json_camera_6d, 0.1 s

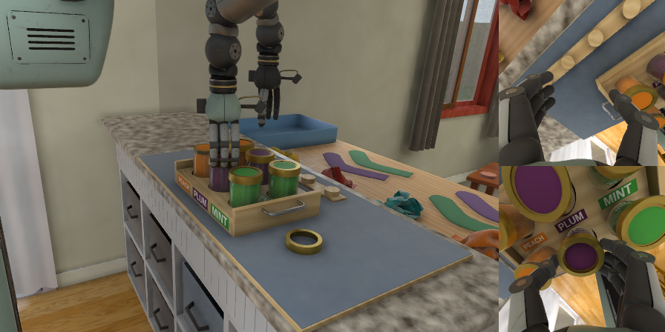R -61 -23 873, -3 94 33, 13 33 -93, 66, tips 0 -43 145, 23 35 146, 0 40 146, -23 32 146. L 46 -143 1107, -4 94 33, -22 31 -92, 86, tips 0 53 145, 23 -51 146, 0 -51 147, -23 -51 146. Camera 399, 4 -94 -34
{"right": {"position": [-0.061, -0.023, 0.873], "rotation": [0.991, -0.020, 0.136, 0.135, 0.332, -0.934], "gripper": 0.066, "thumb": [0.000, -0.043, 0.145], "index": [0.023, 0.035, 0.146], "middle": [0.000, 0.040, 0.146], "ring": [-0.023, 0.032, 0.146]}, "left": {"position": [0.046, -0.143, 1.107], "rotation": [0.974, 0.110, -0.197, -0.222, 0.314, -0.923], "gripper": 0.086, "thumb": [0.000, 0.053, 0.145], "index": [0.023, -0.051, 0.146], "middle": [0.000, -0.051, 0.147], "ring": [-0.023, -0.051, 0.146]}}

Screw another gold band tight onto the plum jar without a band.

{"right": {"position": [-0.062, -0.020, 0.875], "rotation": [0.935, 0.145, -0.325, -0.354, 0.301, -0.885], "gripper": 0.051, "thumb": [0.000, -0.023, 0.142], "index": [0.023, 0.024, 0.145], "middle": [0.000, 0.026, 0.145], "ring": [-0.023, 0.026, 0.146]}, "left": {"position": [0.047, -0.143, 1.108], "rotation": [0.974, 0.110, -0.196, -0.222, 0.314, -0.923], "gripper": 0.087, "thumb": [0.000, 0.054, 0.144], "index": [0.023, -0.051, 0.146], "middle": [0.000, -0.051, 0.147], "ring": [-0.023, -0.051, 0.146]}}
